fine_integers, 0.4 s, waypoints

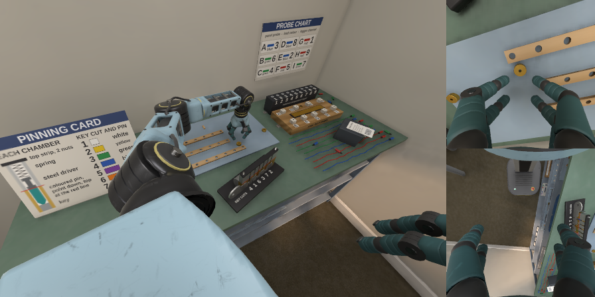R 282 -43 406, 0 0 -100, 0 100 0, 112, tips 19 -66 131, 19 66 131, -19 66 131, -19 -66 131. L 473 555 64, 3 8 -100, -94 34 -1, 35, tips 19 26 131, 19 -25 131, -19 -26 131, -19 26 131. Base. Head 59 47. Camera 94 70 618, 35 58 -73, 86 -51 0
28206,-4284,40634,-3,-31399,22,11170,1858,-6584,13116,1857,6569,13122,-1857,6569,13121,-1857,-6569,13122,47286,55536,6391,-17566,25150,670,3475,1862,2556,13129,1857,-2540,13129,-1857,-2633,13144,-1857,2568,13101,0,0,0,10325,8208

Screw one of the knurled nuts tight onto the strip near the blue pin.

28230,-4273,40627,-2,-31402,27,11170,1858,-6583,13117,1857,6567,13123,-1857,6567,13123,-1857,-6567,13123,47455,55398,2461,-17555,25154,668,3521,1863,2578,13133,1857,-2578,13136,-1857,-2654,13151,-1857,2607,13108,14,-8,-1,10321,8208
